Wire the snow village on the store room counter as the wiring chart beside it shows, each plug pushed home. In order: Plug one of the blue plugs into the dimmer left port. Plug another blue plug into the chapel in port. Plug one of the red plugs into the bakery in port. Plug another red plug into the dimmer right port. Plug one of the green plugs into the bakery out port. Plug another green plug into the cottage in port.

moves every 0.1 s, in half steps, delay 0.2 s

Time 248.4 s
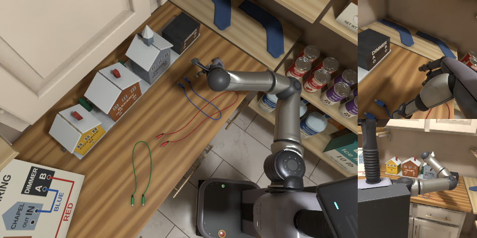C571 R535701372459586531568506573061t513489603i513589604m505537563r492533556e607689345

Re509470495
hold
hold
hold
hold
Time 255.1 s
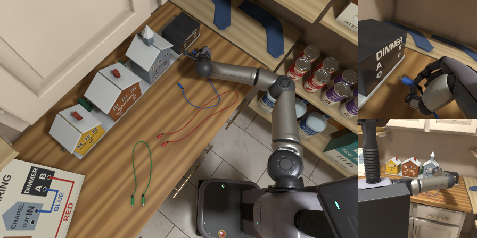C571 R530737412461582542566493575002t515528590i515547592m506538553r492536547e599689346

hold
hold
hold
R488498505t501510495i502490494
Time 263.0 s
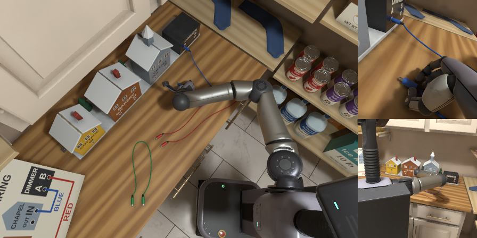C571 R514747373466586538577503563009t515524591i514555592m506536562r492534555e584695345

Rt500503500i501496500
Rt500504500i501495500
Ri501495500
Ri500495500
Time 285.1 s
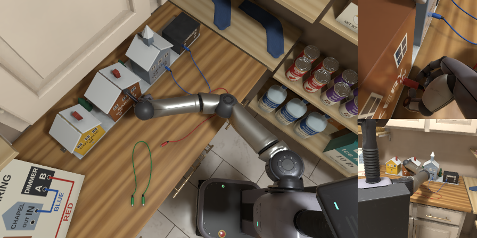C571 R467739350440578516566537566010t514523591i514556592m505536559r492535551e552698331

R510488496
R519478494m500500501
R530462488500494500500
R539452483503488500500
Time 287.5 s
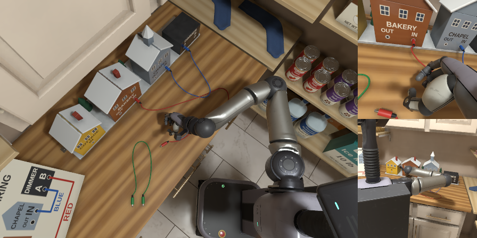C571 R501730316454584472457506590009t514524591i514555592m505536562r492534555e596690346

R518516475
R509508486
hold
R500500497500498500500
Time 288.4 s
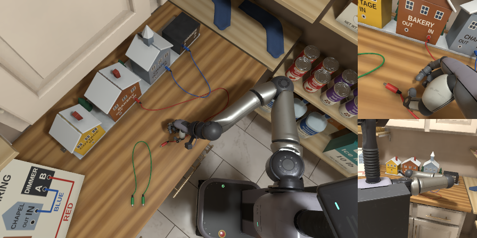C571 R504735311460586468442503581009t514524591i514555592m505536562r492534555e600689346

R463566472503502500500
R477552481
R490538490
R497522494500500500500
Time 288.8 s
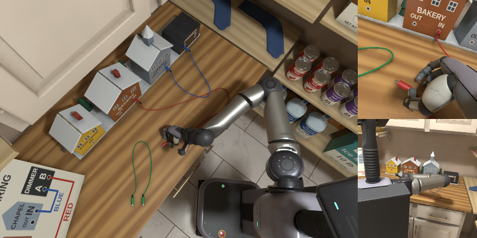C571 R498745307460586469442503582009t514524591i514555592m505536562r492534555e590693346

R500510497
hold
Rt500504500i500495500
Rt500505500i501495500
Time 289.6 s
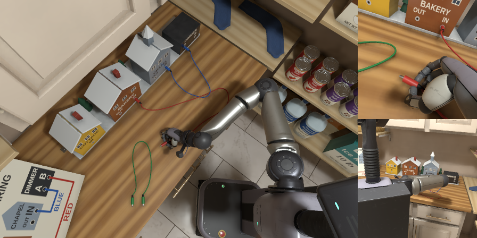C571 R498748307460586469442503582003t514528591i515550592m505536562r492534555e588693345

Rt501504496i501494496m500500498r500500498
Rt501508496i501493496m500500497
Rt501504498i501497498r500500497
Rt500503500i500498500m500500497
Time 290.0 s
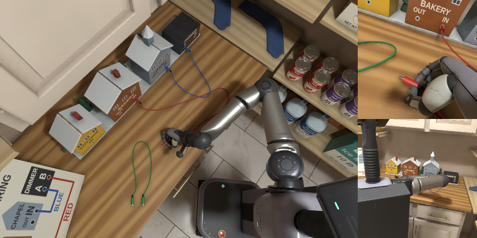C571 R498748307460586469442503582002t515528589i516547591m506536560r492534554e588693345

Rr500500498
Ri500497499m500500497r500500498
Ri501496499r500500498
hold
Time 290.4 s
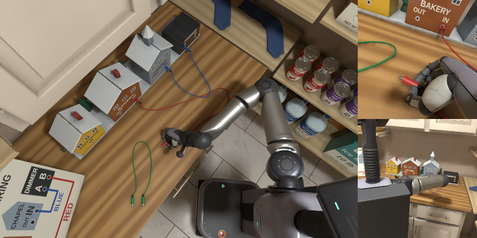C571 R498748307460586469442503582002t515528590i515548592m506536557r492534551e588693345

Rt501504498m500501498r500501498
R501496499
R503480503
R507460513501504501500
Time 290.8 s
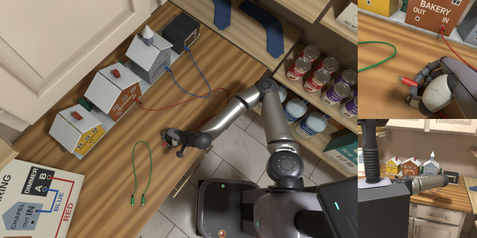C571 R498748307460586469442503582002t515528590i516548592m506537555r492535549e588693345

R520450542501514501500
R534450575503524503500
R549456602503532503500
R557460619504536502500
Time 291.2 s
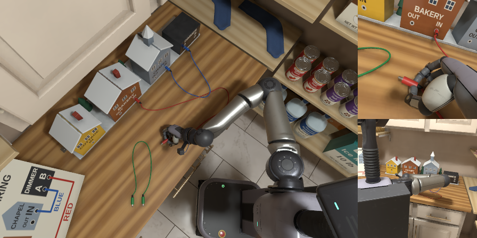C571 R500742312457586472447502585002t515528590i516548592m506537554r492535548e594691346

R559462628504540502500t500504499i500495497r499501500
R559464631504540502500
R559464631504542502500e576482481
R559464631504542502500e567482481
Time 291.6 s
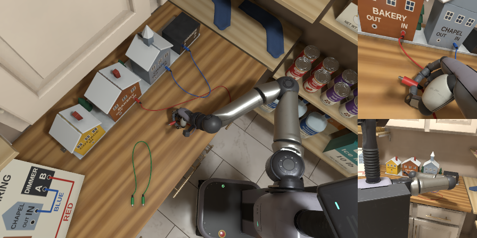C571 R509736332452586482465500594002t515528590i515547592m506537554r491535548e608688345

R561466629504542502500
R559468631506542503500
R561474632506540503500
R559480634506540503500
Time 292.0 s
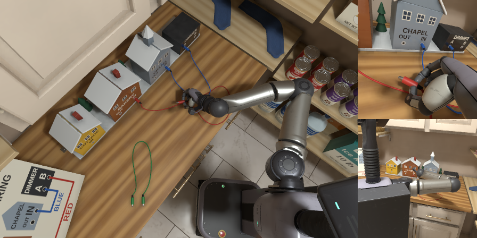C571 R518730353448585495487498599002t515528590i515547592m506537554r491536548e618686342

R559486634504540502500
R559492634504542502500
R561498632504542502500
R561504632504542502500e496494501
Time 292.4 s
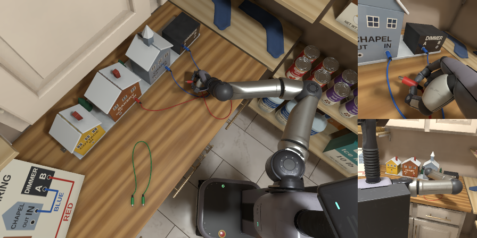C571 R528728378448584510512495599002t515527590i515547592m506537554r491536548e623686340

R560506635504542502500
R560506635506542503500i501495497m500500499r500500499
R559504634506540503500t500506498i501494497
R558506632507540502500
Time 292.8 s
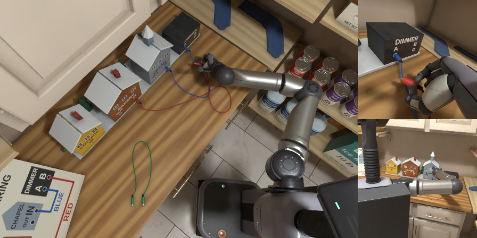C571 R536729398450584522531494595002t515527590i515547592m506537554r491536548e622685340

R547512623506538500500t501508497i502493496
R532520610504536502500i502492495
R507534589504532502500t501509496m500500499r500501499
R486544567504528502500i500491495
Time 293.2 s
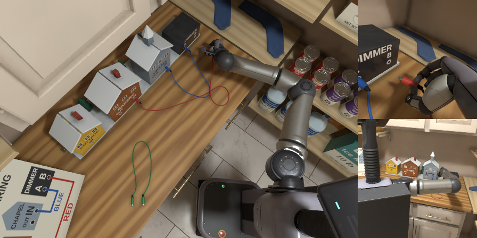C571 R544731418455583534550492586001t514528590i517547591m506537553r491536548e616687343

R473548547504522502500
R471542530503516500500
R478528515503510500500
R488514505t502507497i502493496
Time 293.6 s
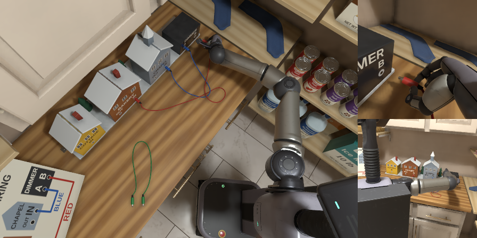C571 R541738429460582541562492578001t514528590i515547591m506537553r491537547e604690345

Rt502504499i501495498
Rt501503499i500496498
Ri500496498m500500501r500499501
hold
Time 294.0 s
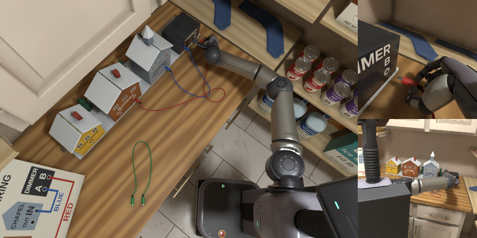C571 R540740429460581542563491577002t515527591i516547592m506537553r491537547e600690346

R497498500t501505498
R488496505500498500500i501495497
R481494512500494500500
R477494513m500500499r500501499
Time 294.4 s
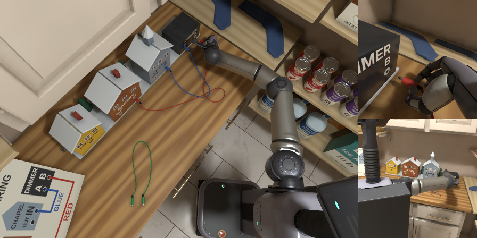C571 R540740430460581542563491577002t515527591i516547592m506537553r491536548e600690346

R478496512
R484496509
R486496508
R488498508
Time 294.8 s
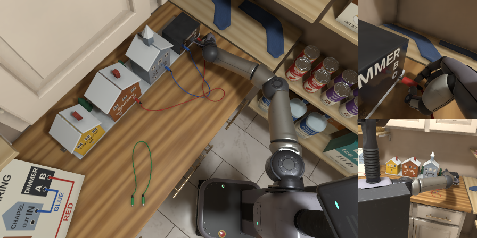C571 R537739432459582541561491579002t515527591i516547591m506537553r491537547e596691346

R488498505
R493498504t500506497
hold
Rt501507497i501494497
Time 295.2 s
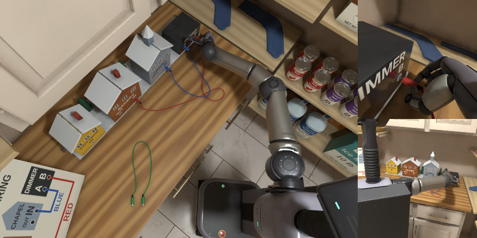C571 R535739433459582541561491578002t514527591i516547591m506537553r491537547e593692346

Rt502508497i502493496
Rt502509496i502491495
Rt502510496
Rt502511495i501489493
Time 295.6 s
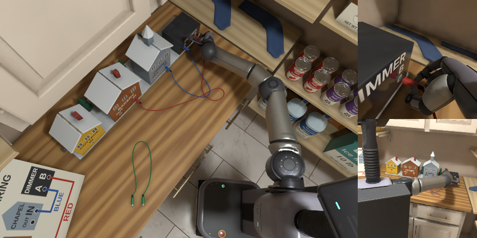C571 R536739433459581541562491578002t514528590i517547592m506537553r491537547e593692346

hold
Rt503513493i502487491
R493498496t504521487i504481485m500500501r500499501
R490498495t505524484i506479482
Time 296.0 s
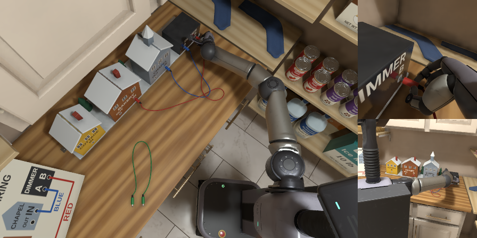C571 R535739433459581541561491578001t514528590i515547591m506537553r491537547e593692346

R489498497i506478482
R486500497m500501500
R486500500r500501499
R482500501i506477481
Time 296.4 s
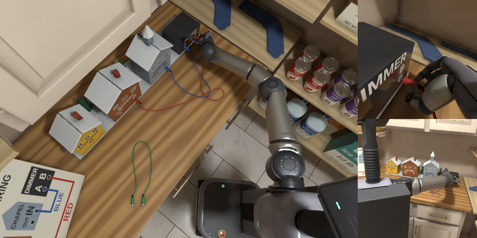C571 R535739433459582541562491578001t514529590i515547592m506538553r491536548e593692346

R480500502
R480500502
R479502504
R476502503
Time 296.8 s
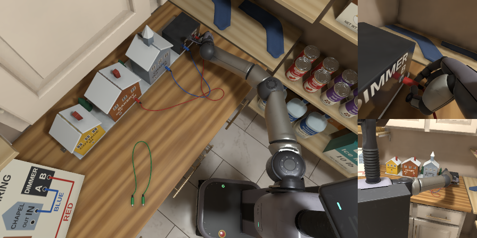C571 R534739434460581542562491578001t514529590i515548592m506538553r491537547e591692346

R476504503
R476502503
R480502499
hold
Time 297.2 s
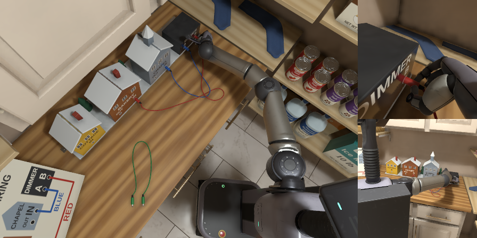C571 R533739434460581542562491578001t513530590i515548592m506538553r491537547e589692346

R486502497
R492500494
R497500491
R502498490
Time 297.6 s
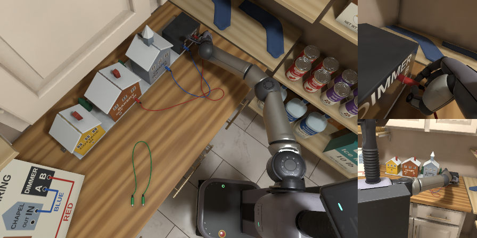C571 R533739434460581542562491578001t514530590i515548592m506538553r491537547e589692346

R502498490
hold
hold
hold
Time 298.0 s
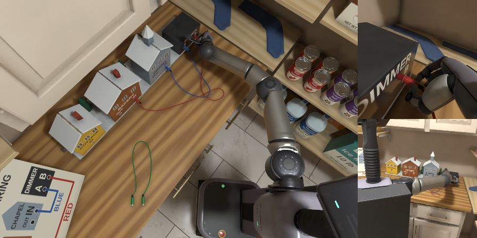C571 R533739434459582541561491578001t516530590i515548592m506538553r491537547e592692346

R502498496
R504498499t501518488i504481486
Rt500507497i501493496
Rt500499500i500501500
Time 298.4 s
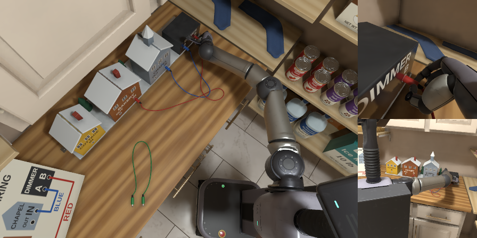C571 R534739434459582541561491579001t516530590i515548592m506538553r491537547e592692346

Rt500498500i500502500
Rt500497500i500503500
Rt500496500i500504500
Rt499495500i499506499m500499504r500499504
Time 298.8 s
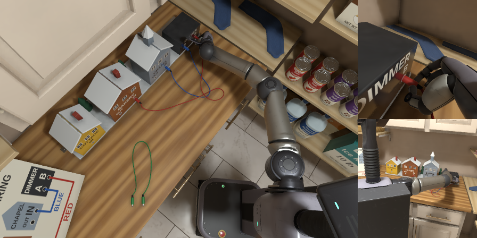C571 R534739434459582541561491579005t516527591i515551593m506538553r491537547e592692346

Ri499504499m500498506
Rt499499500m500499506r500499504
Rm500500505r500499504
R500496497r501499504
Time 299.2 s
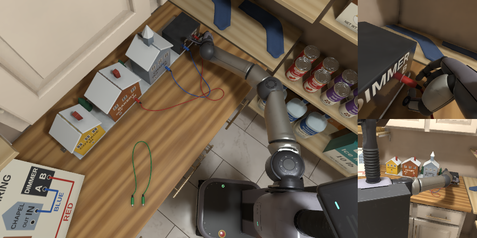C571 R534740434459582541561491579010t515523591i514555592m506536559r491536550e592692346

R504488493m500500502r501499504
R510478488
R522460477500496500500
R532444464499490499500
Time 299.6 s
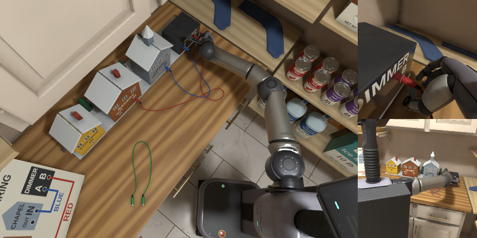C571 R535738433459581541561491578010t515523591i514555592m506537562r492534555e593691346

R541432448499478499500m500500501
R541430429497464497500e617478479
R516446406497456497500e610480474
R484466386497450497500i500499500e584480476
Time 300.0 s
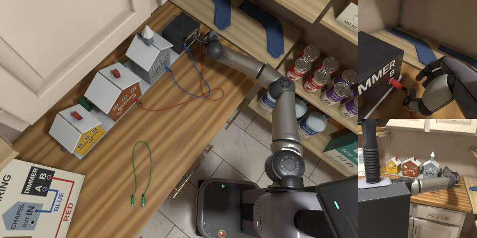C571 R540729427456582537554491584010t515523591i514555592m506537562r492534555e607689345

R455484373497448497500
R441492369497448497500
R435496366496448496500
R435498366496448496500
